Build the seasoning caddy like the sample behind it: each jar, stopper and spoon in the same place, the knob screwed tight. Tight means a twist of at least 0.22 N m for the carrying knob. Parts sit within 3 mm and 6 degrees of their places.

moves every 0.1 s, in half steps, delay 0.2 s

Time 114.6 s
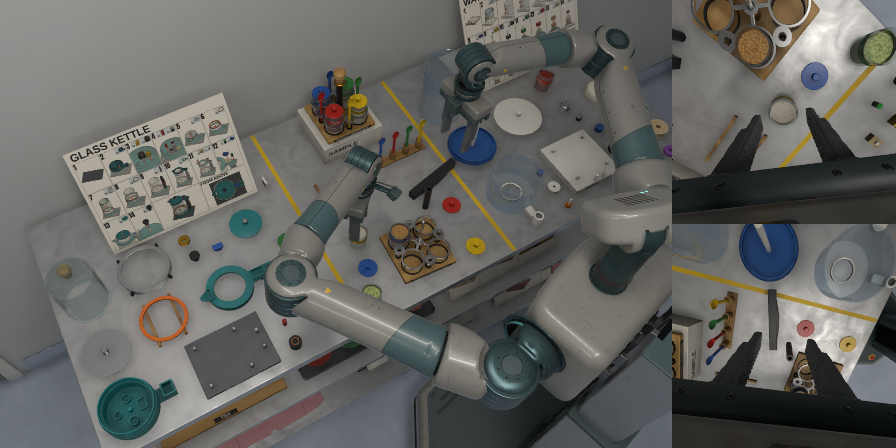C559 R587823514499600500561500421066e671769527 L519852460500600500472500404066e484779383

R601504598500474500500e594516492
R601508598502474498500e588514489
R601514598502474498500e585516486
R599518598502474498500e579520485
R597524599502474500500e569520484
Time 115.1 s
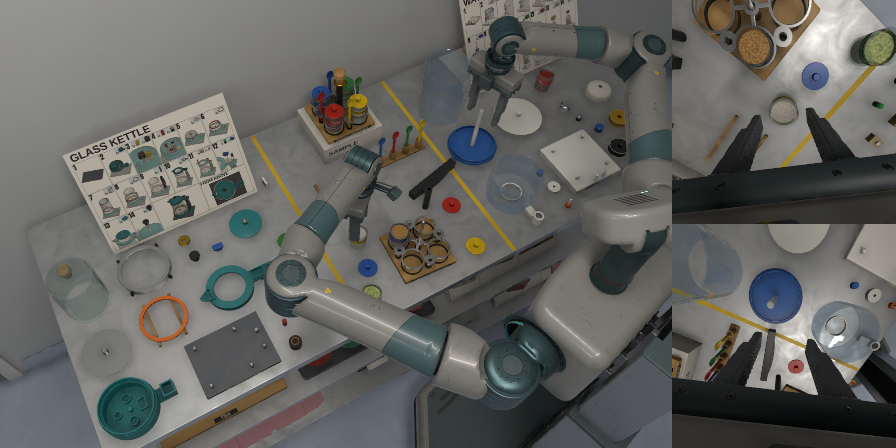C559 R606824532500600499573500432066e692772525 L519852461500600500472500404066e483779383

R595530599502474500500 L500498498
R593534598502474500500
R593538598502474498500
R591540598502472498500
R591542600502472498500
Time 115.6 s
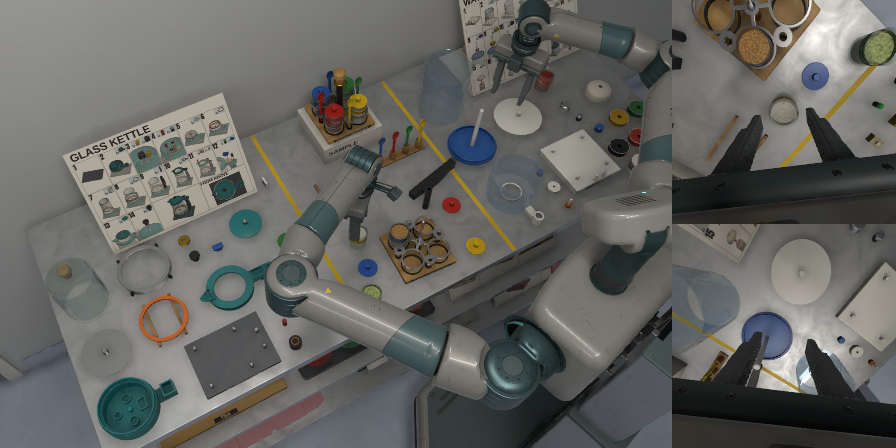C559 R626830553499600499585500447066e706777522 L519852461500600500472500404066e483779383

R589544599502474498500
R589544599502474498500
R589546599502476498500e505510497
R589546599502478500500
R585546598502484500500
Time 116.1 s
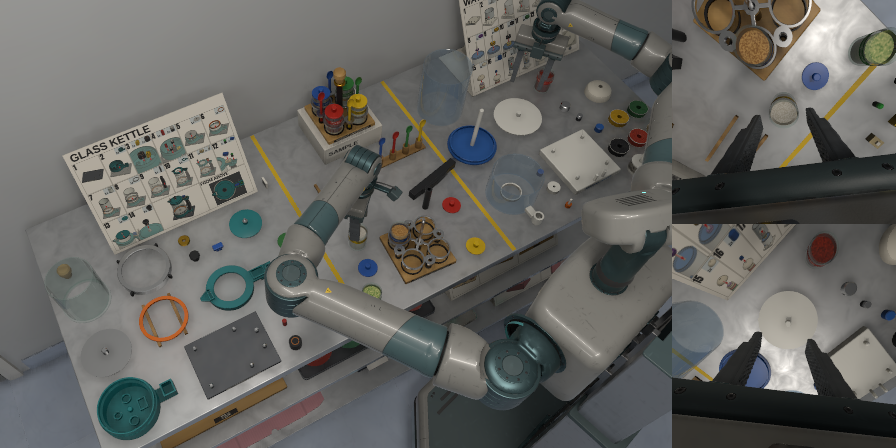C559 R646841576500600499594500465066e710781520 L519852461500600500472500404066e483779383

R582544594
R575542588
R569538579
R547526555
R526512530
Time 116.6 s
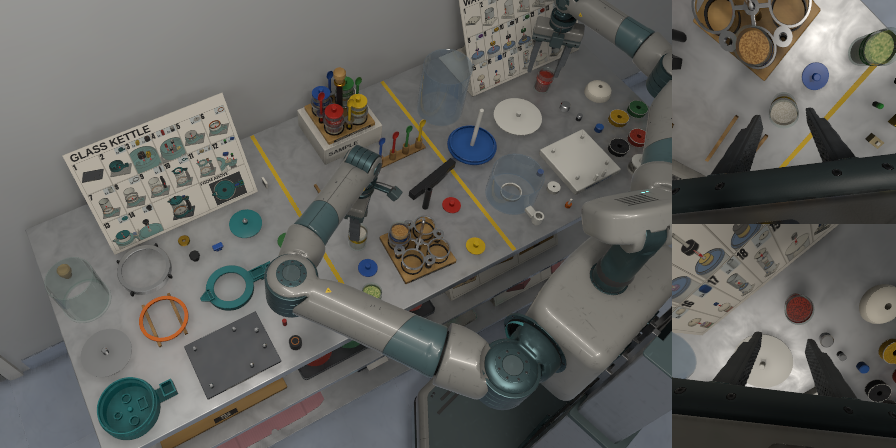C559 R663850595499600498596500472066e706783522 L519852461500600500472500404066e483779383

R506502510
hold
hold
hold
hold
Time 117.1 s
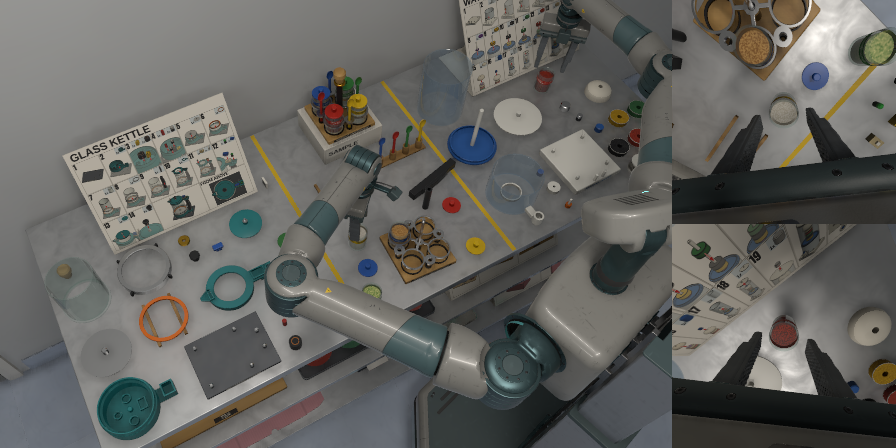C559 R666852599500600499596500472066e705784523 L519852461500600500472500404066e483779383

hold
R497496495 L499498496
R495494495 L497500495
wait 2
L499498496
hold
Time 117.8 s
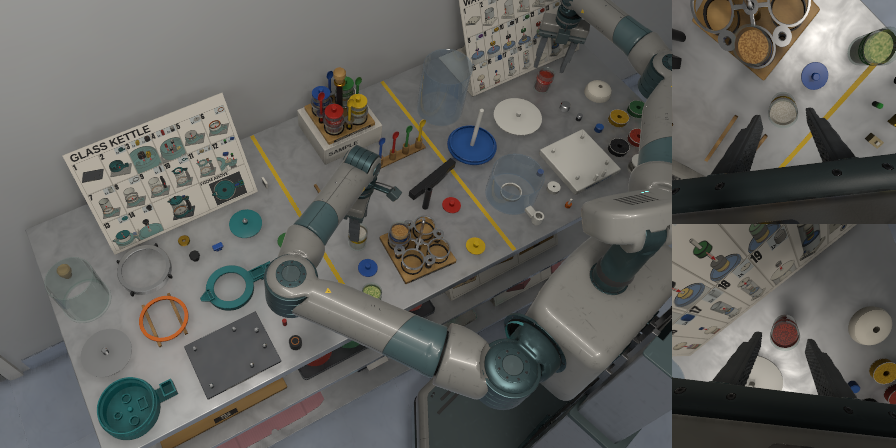C559 R666852599500600499596500472066e705784523 L519852460500600500472500404066e483779383

hold
L500514498
L502530500
R501498496 L502550500
L502556500
L500546498
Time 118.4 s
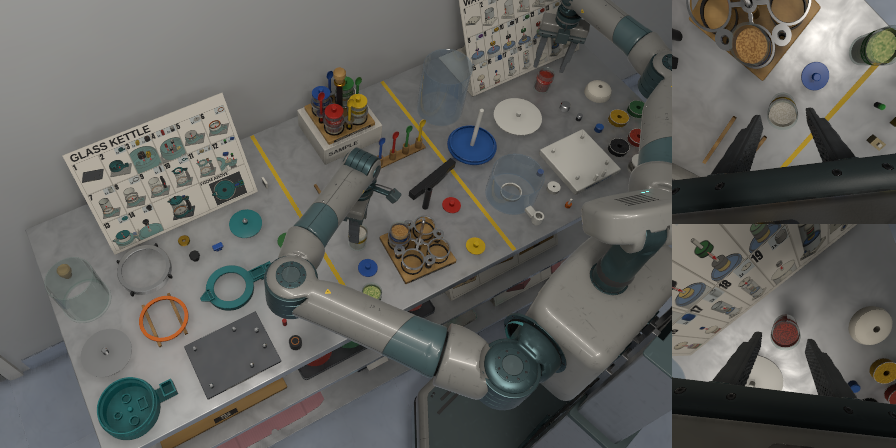C559 R666852599500600499596500472066e704784523 L519856460500600500472500404066e483782383

L500530498
hold
hold
L500500498
L500500498500500500474
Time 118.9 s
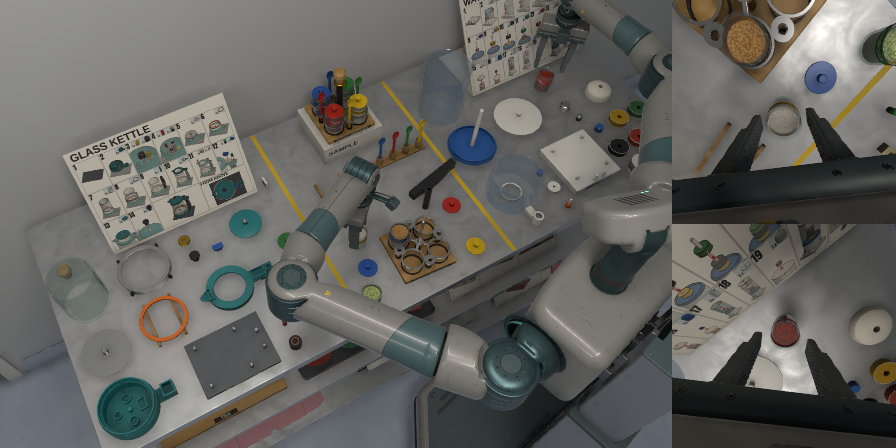C559 R666852599500600499596500472066e705784522 L519863461500600500472500404066e484786384

hold
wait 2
L500496498
L501480496
L501458494500498500500
L505426487
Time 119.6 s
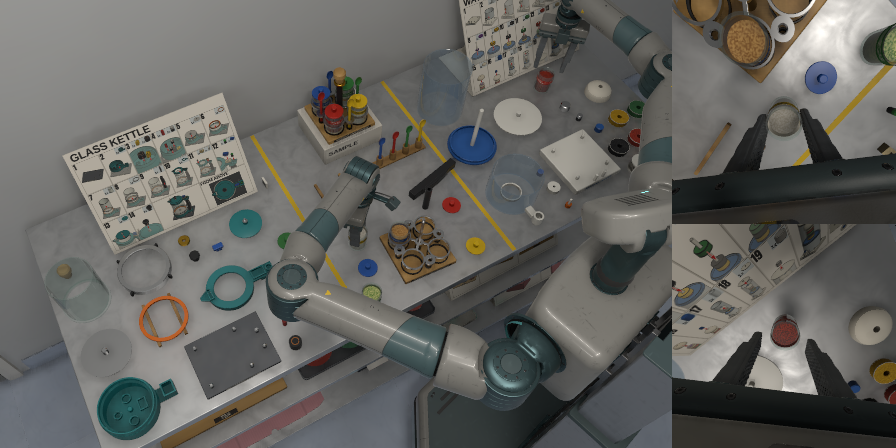C559 R666852599500600499596500472066e705784523 L519863461500600500472500404049e484786384

L511404476500496500500
L526394457500494500500e494438480
L542400438e493438474
L566420424500494500500e493450474
L585444420500494500500e498460483
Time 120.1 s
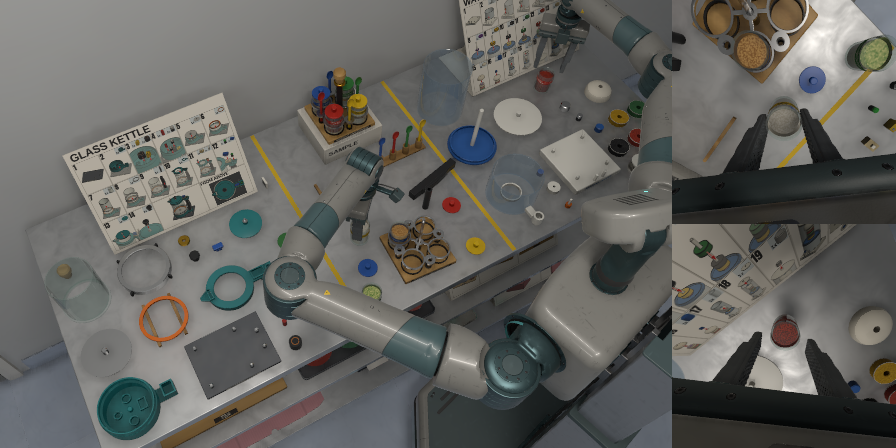C559 R666852599500600499596500472066e705784523 L522847457500600500474500403049e482775380

L604466427498494498500
L617482435498494498500
L627492446498494498500
L630498457498494498500
L633506472498494498500
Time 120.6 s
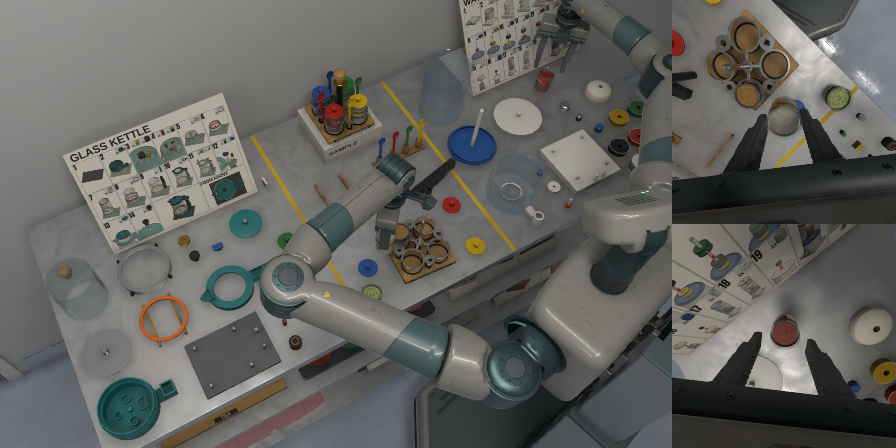C559 R666852599500600499596500472066e705784523 L540838442500600500478500402049e483769381

L629516491498494498500e554498600
L612530522500494500500e559510605
L589542550e558524599
L558544562500496498500e547532576
L532540558
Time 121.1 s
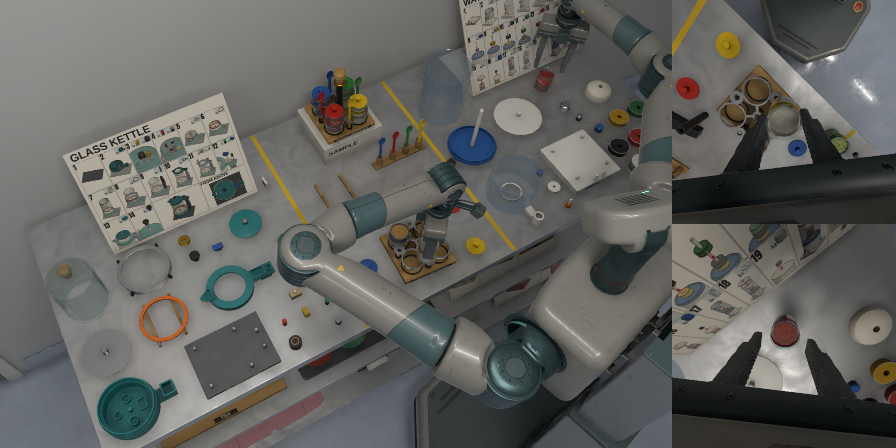C559 R666852599500600499596500472066e705784523 L565841440500600499482499402049e494769400

L514524538
L504512517502498500500
L501502504
hold
hold
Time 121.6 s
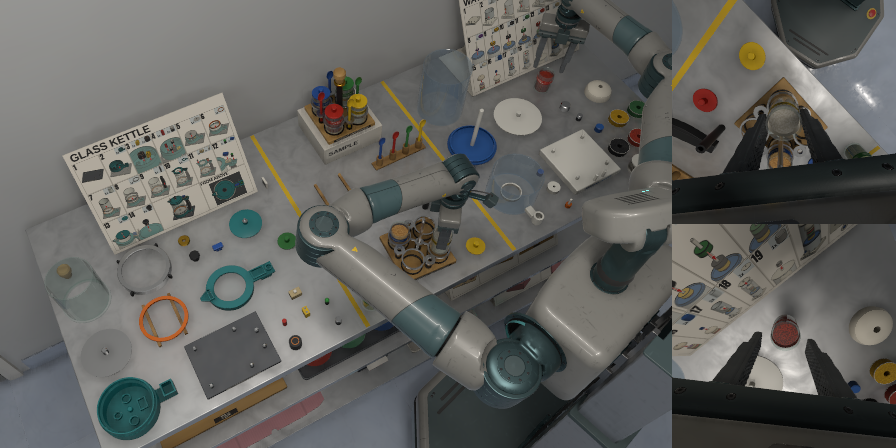C559 R666852599500600500596500472066e705784523 L571848450500600499484499401049e498773407

hold
hold
L500502498
L502506498
L502510498
L500510498
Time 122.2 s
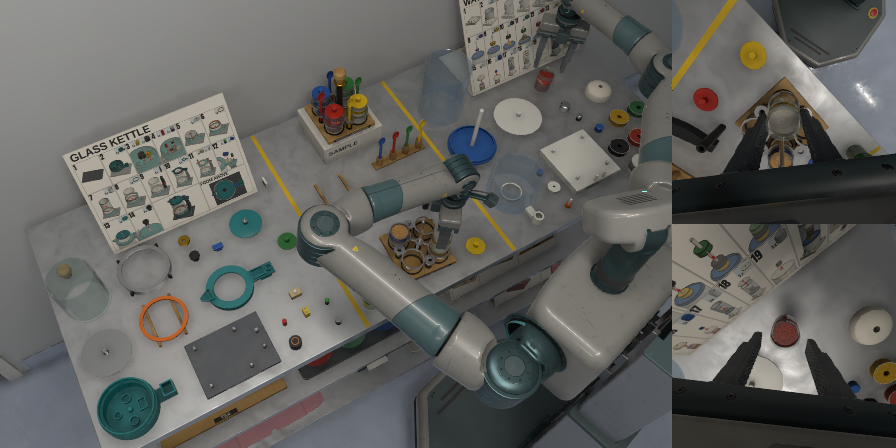C559 R666852599500600499596500472066e705784522 L571848450500600499484499401049e499773407

L498510498
L499510496
L501512496
L501512496
L500512498
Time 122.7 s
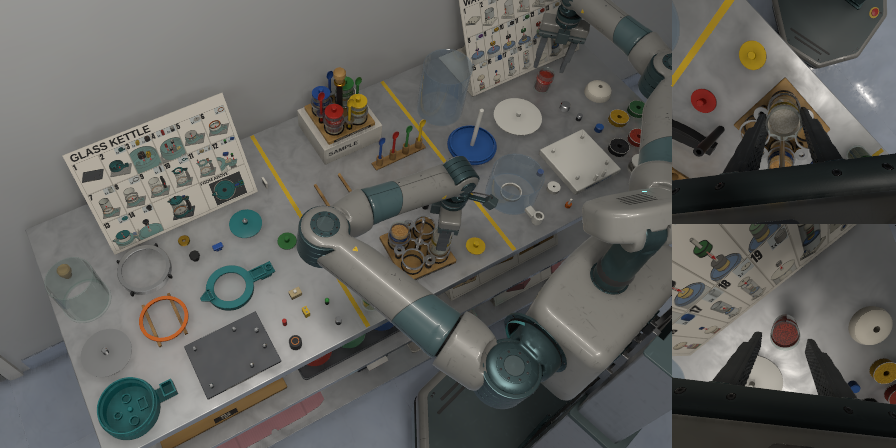C559 R666852599500600499596500472066e705784523 L571851450500600499484499401049e499775408

L500510498
L500510498
L500510498
L498512498
L499512496
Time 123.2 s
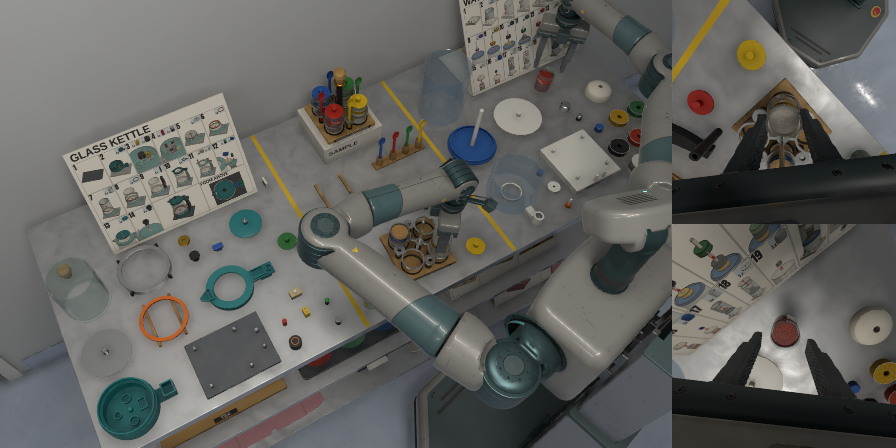C559 R666852599500600499596500472066e705784523 L572854450500600499484499401049e499777408

L499512496
L501510496
L500510498
L500510498
L500510498
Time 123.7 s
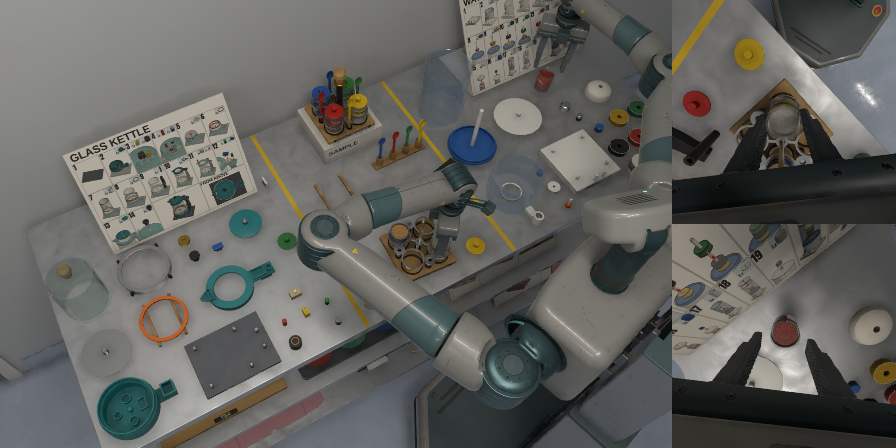C559 R666852599500600499596500472066e705784523 L571856450500600499484499401049e499779408

L500512498
L500512498
L500510498
hold
hold
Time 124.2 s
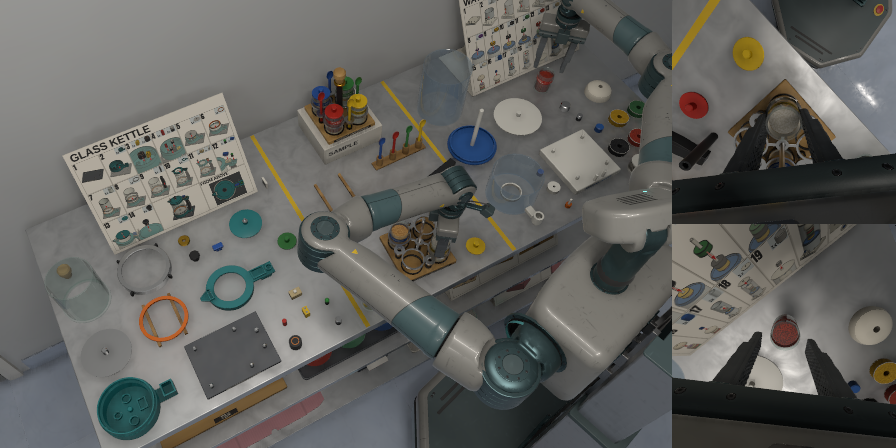C559 R666852599500600499596500472066e705784523 L571859450500600499484499401049e499781408

hold
L500498498
hold
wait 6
R500512498 L500498498500500500515
R502530498 L500498498500500500513
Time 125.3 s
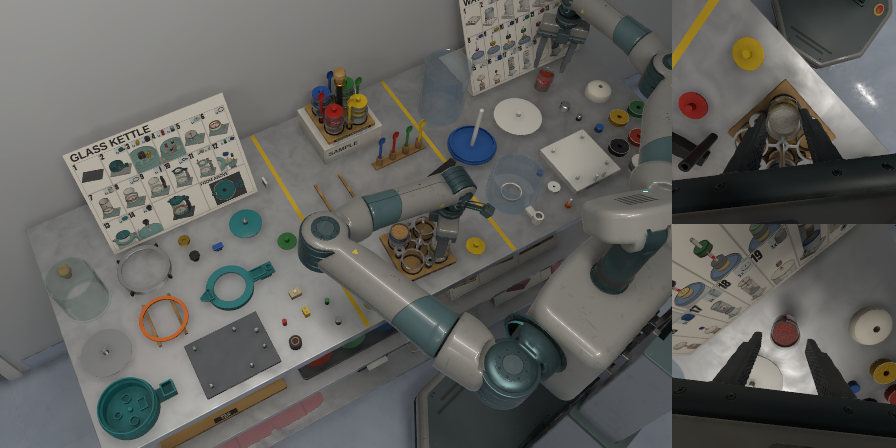C559 R666852599500600499596500472066e705784523 L572859450500600499484499401049e499781408

R504548499
R504556499
R502546498
R500528498
R500510498
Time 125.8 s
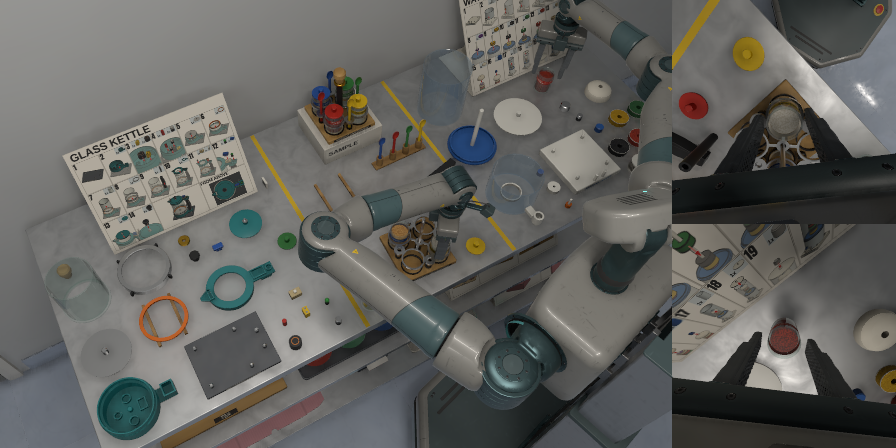C559 R666862599500600499596500472066e704787523 L572859450500600499484499401062e499781408

R501502496502500500474 L499496496
L499482496
L499460496502498500500
L497426495502494500500
L493396492500492500500
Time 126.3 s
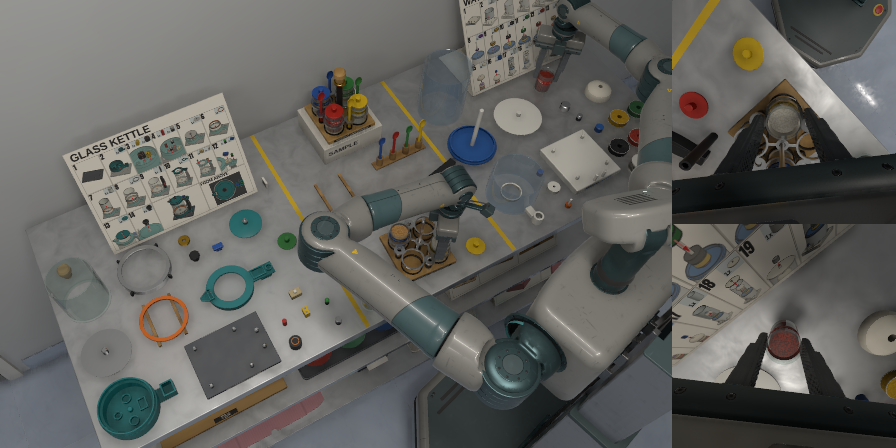C559 R666863599500600500596500472050e705788522 L571857450500600499485499401062e499779408

L487376485500490500500
L477368474500490500500
L458378458500488500500
R498494498 L439398444500488500504e457436417
R499476496 L415438428498488500500e443466395
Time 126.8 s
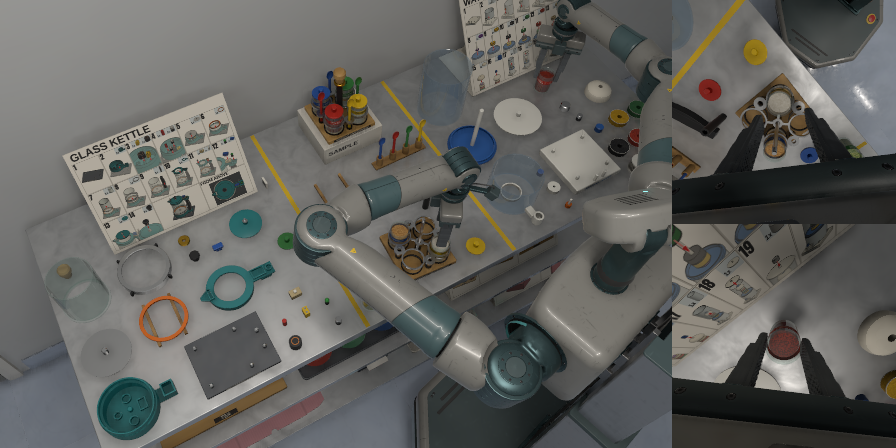C559 R666863599499600500596500472050e704788522 L568834447500600500491500400062e496764402

R497452493 L402478423498488500500e435496383
R491416484500502500500 L396522422498488500500e432532379
R479392467 L398554424500488500500e440552382
R462394439 L403576430500488500500e447564386
R448410411500502500500 L408586433500488500500e456568390
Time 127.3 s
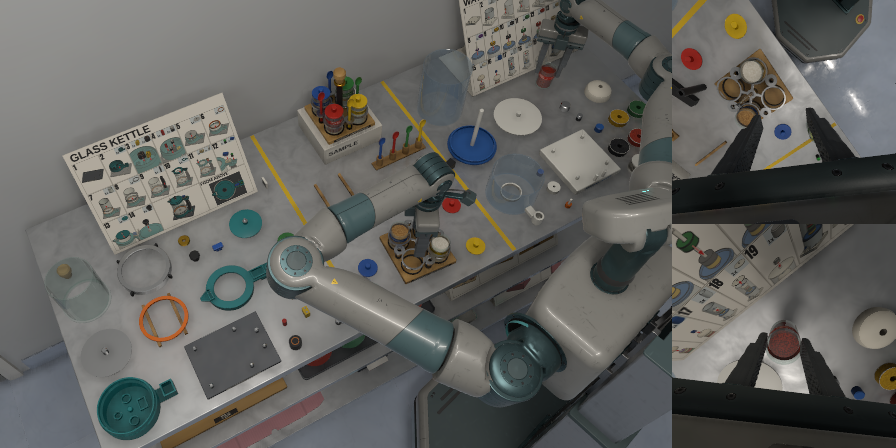C559 R664850596500600500596500471050e706784522 L547831431500600500501500400066e483764378

R438436388 L414588436500488502500e464564394
R431454376498502500500 L420586437500488502500
R428466372498502500500 L430576444500490502500
R426470369 L442562455500492500500
R424474369498504502500 L463538471500494500500
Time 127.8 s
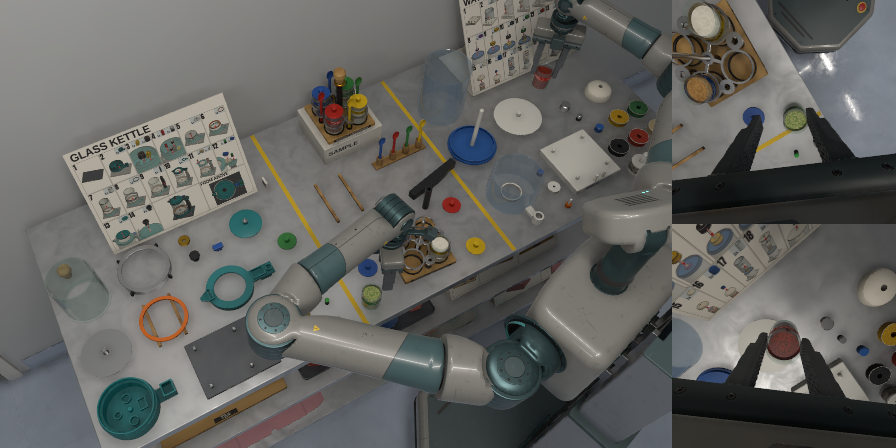C559 R653840577500600501595500470050e715780518 L532847420500600500508500400066e476777356

R424476369 L481520484
R424480369e487488505
R424482369498502502500 L498500498
R423482366
R423482366498502500500
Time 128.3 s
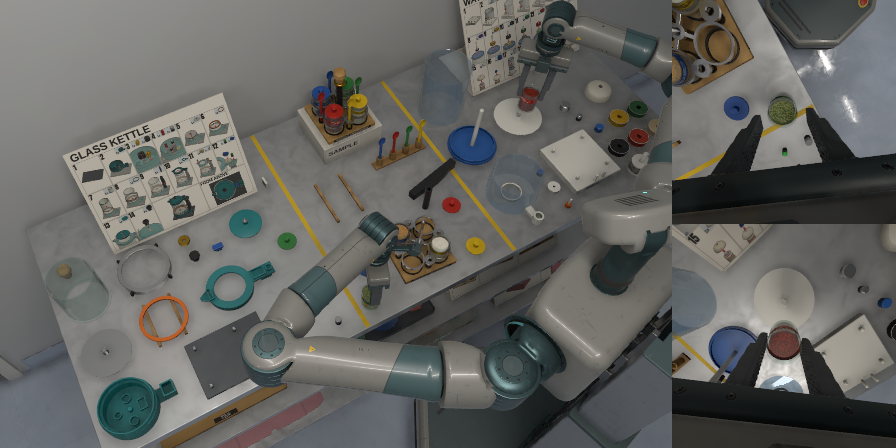C559 R638835551500600501595500468050e716779518 L527852417500600500511500401066e475780350

R423482366496502499500
R422484368
R424484371498504502500
R427486375e423486524
R434486383e422482522
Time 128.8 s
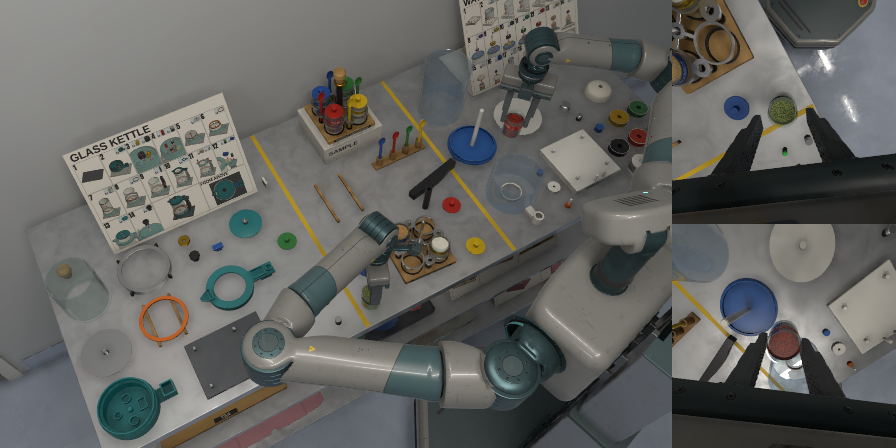C559 R622832525500600500594500467050e706777522 L527852417500600500511500401066e475780350

R441486397e424478518
R459490427e442490514
Re468494507
hold
hold
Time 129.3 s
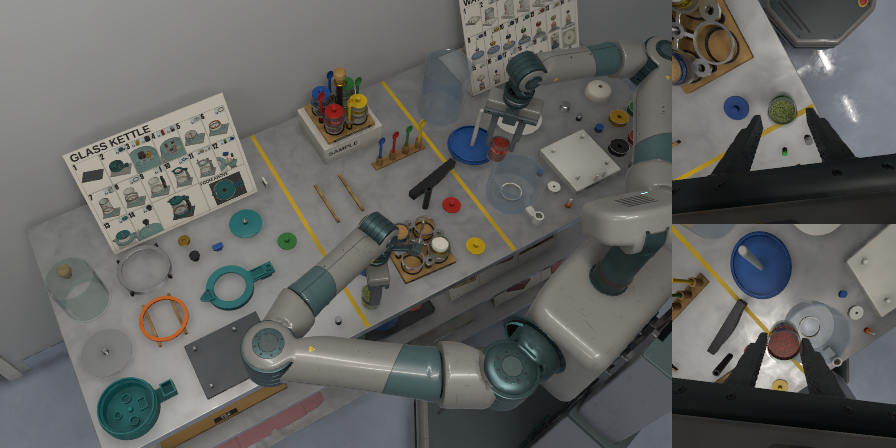C559 R611830507500600500594500466050e694774525 L526852417500600500511500401066e475780350

hold
hold
hold
L500514498
L502532500
L502550500
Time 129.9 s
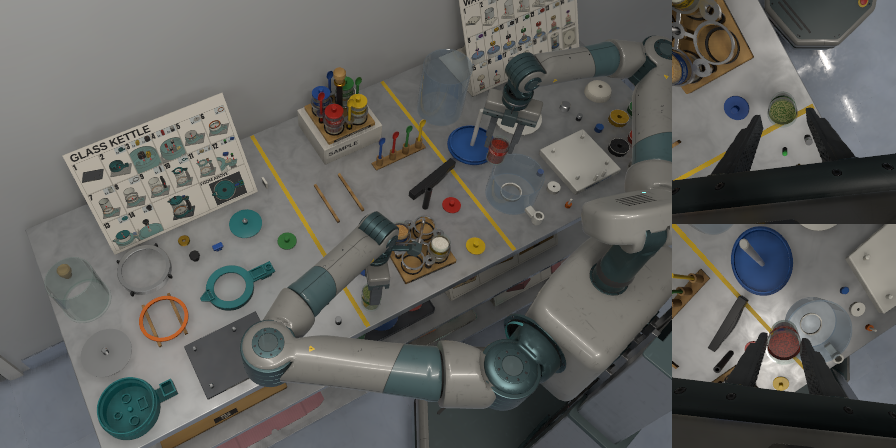C559 R611830507500600500594500466050e693774525 L527853417500600500511500401066e475780350

L502556500
L500546500
L500530498
L500514498
hold
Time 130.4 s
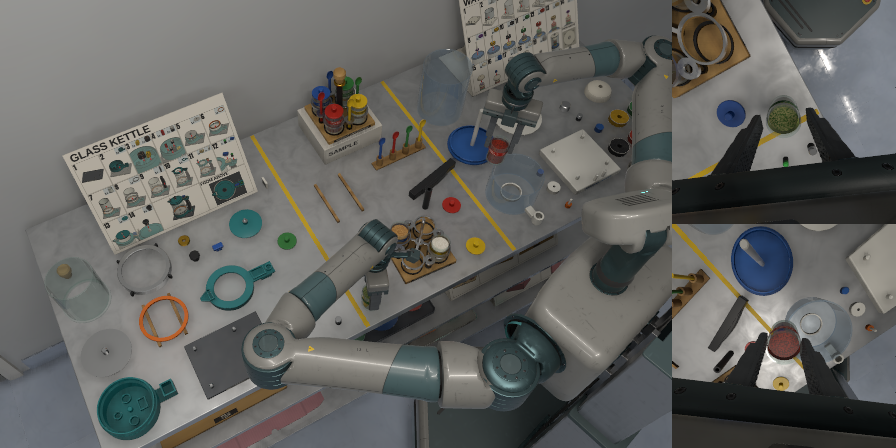C559 R611830507500600500594500466050e693774525 L527862417500600500511500401066e475787351

hold
L500498498500500500474
hold
hold
hold
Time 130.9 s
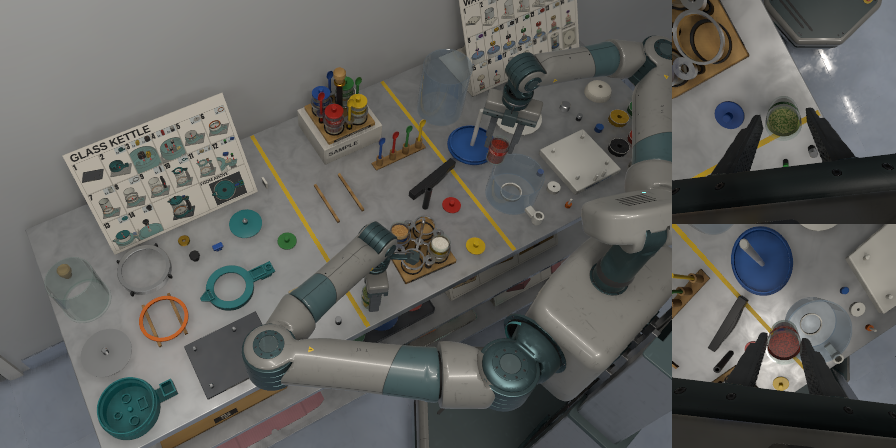C559 R611830507500600500594500466050e693774525 L527863417500600500511500401049e475787351

L500494498
L502478498500498500500
L503456503500492500500e499470506
Re496502501 L507424514500480500500e502450519
L514400528500470500500e505434534
L522388550500462500500
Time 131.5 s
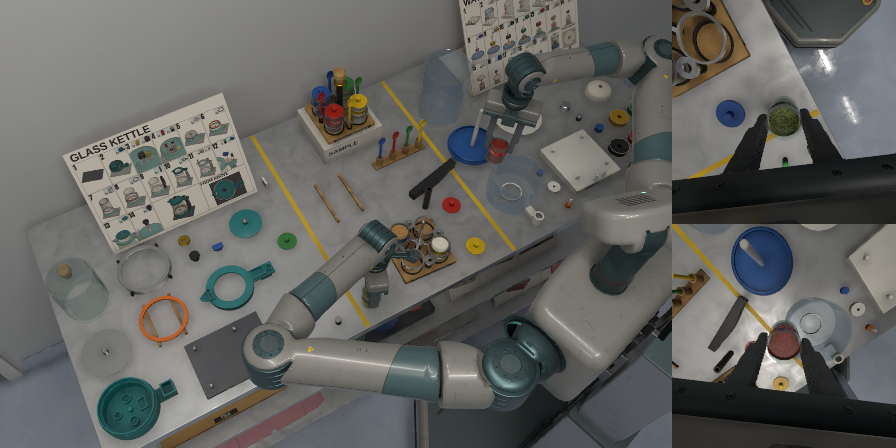C559 R611830507500600500594500466050e693774525 L527858418501600500515500401049e475783351

L530386568500458500500
L537394584500456500500
L539402594500454500500
L539412605502454500500
L537422611502454500500
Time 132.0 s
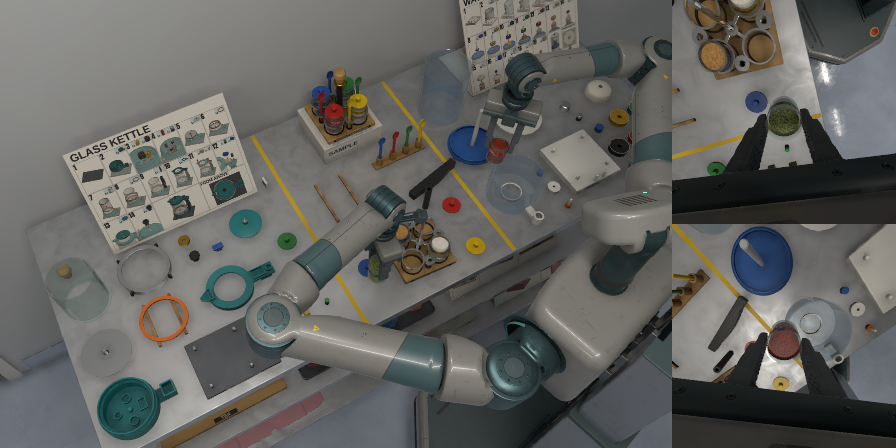C559 R611830507500600500594500466050e693774525 L532838430501600499540499408049e478769366

L542434616502456500500e552450610
L550446617502456500500e561452614
L565466613502456502500
L580490602502454502500
L587528578502454500500
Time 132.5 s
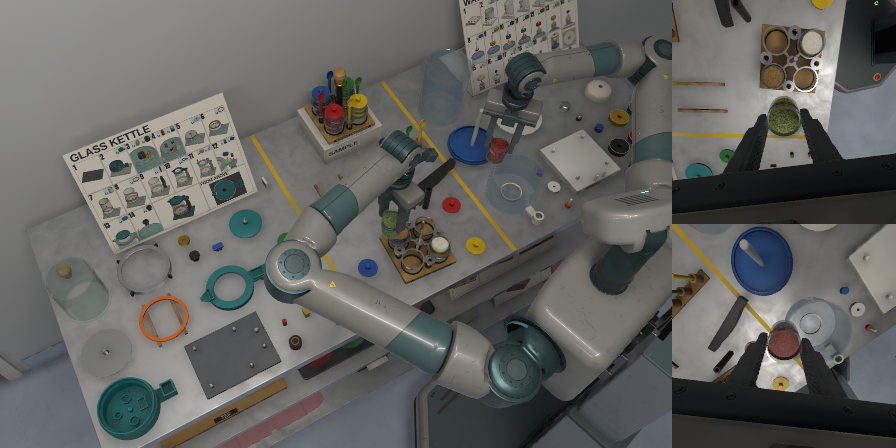C559 R611830507500600500594500466050e693774525 L542823455501600499569499428049e489759389

L586566556502456500500
L577596531502456498500
L565610512502458500500
L551604499502464500500
L539586492502472500500
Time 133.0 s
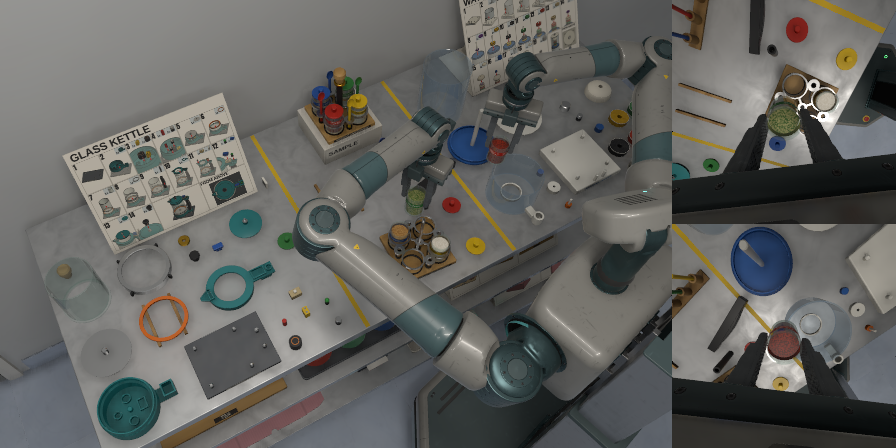C559 R611830507500600500594500466050e693774525 L558836468500600499589500454049e500763406

L524554493
L512528492500492498500
hold
L501500496
hold
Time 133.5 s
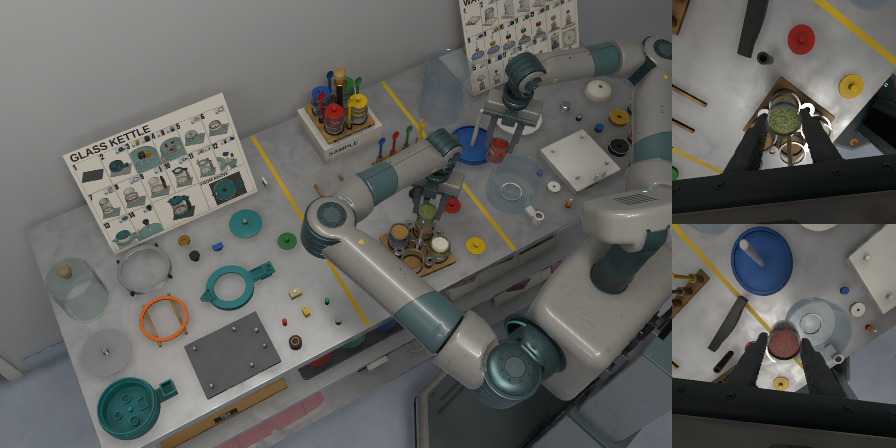C559 R611830507500600500594500466050e693774525 L563848467500600500594500465049e501770410

hold
L500498498
L500502498
L500506498
L501510496
L501510496
L499510496
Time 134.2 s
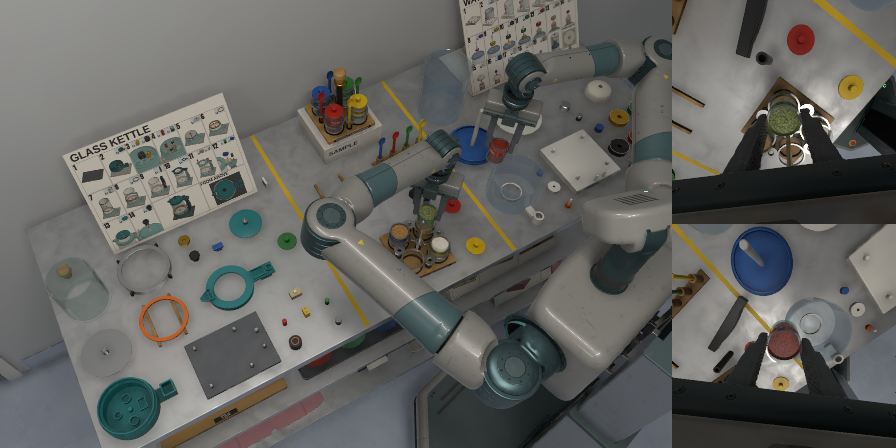C559 R611830507500600500594500466050e693774525 L564849467500600500594499465049e501771410

L498510498
L498510498
L500510498
L500512498
L500512498
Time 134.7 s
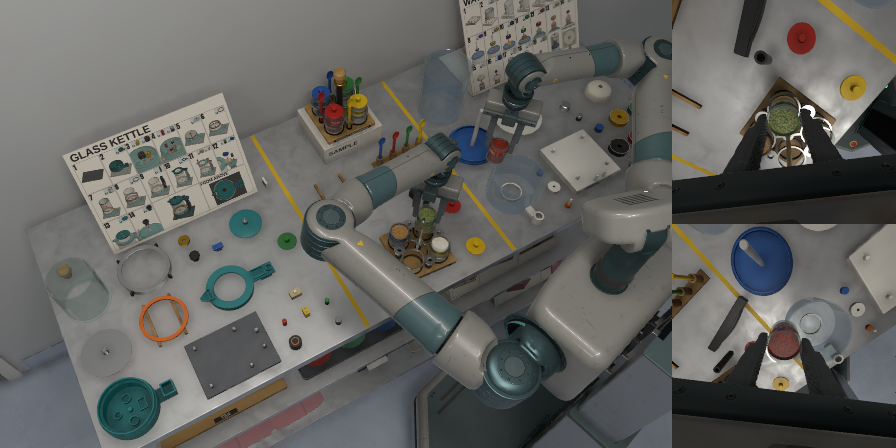C559 R611830507500600500594500466050e693774525 L563851467500600500594499465049e501773410

L501512496
L501510496
L501510496
L500510498
L500510498
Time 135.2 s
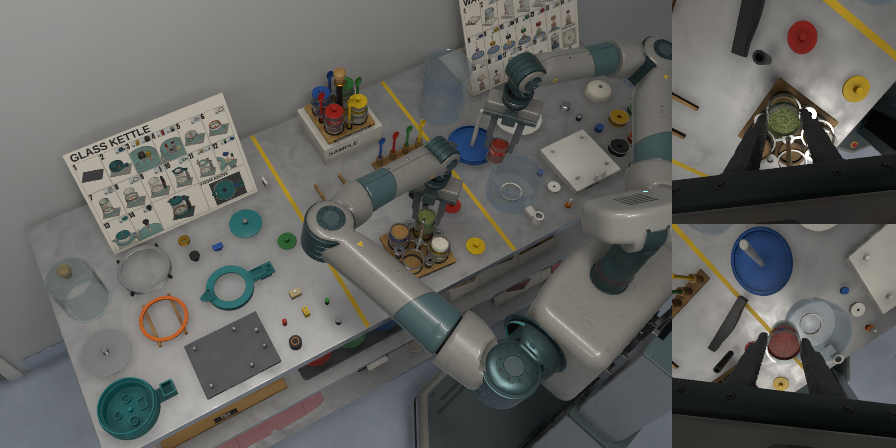C559 R611830507500600500594500466050e693774525 L564854467500600500594499465049e501774410

L498510498
L498510498
L498510498
L500512498
L501512496
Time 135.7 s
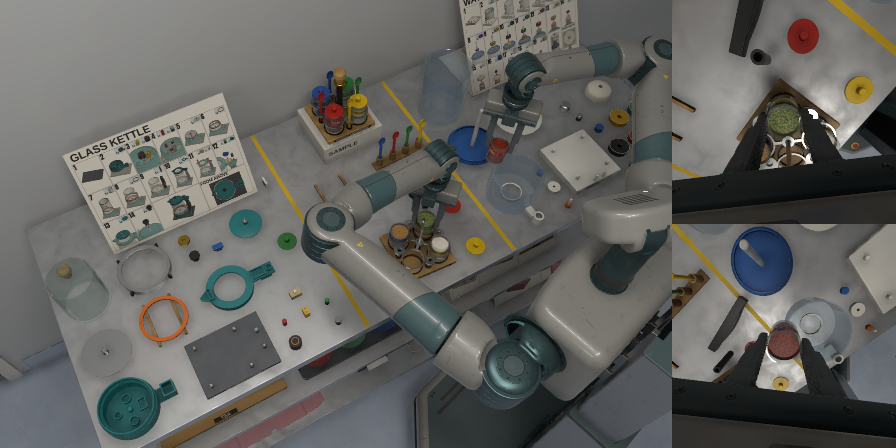C559 R611830507500600500594500466050e693774525 L563857467500600500594499465049e501776411

L501512496
L501508496
hold
hold
L500498498
